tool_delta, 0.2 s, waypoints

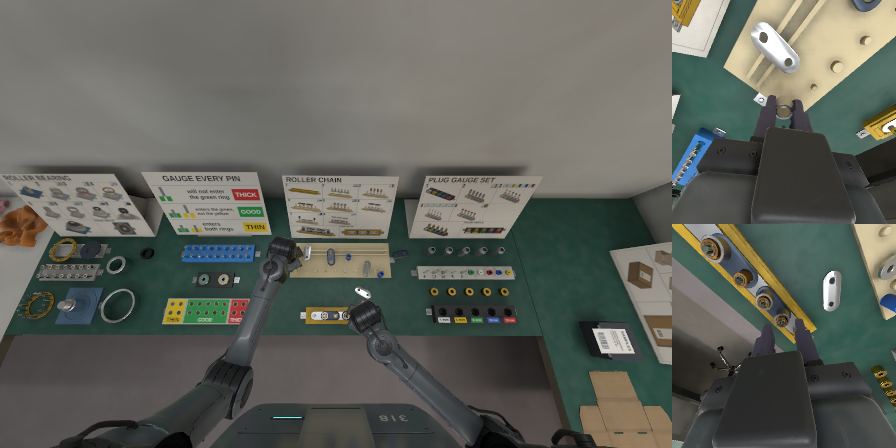R 79 866 -12, 0 100 0, 50 0 87, 32. L -166 894 185, 0 100 0, 50 0 -87, 24. Base. Head 0 69. Camera 950, 0 93 36, 100 0 0

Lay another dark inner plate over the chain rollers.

R494538477500500489513 L510552488500500500494 B500500500
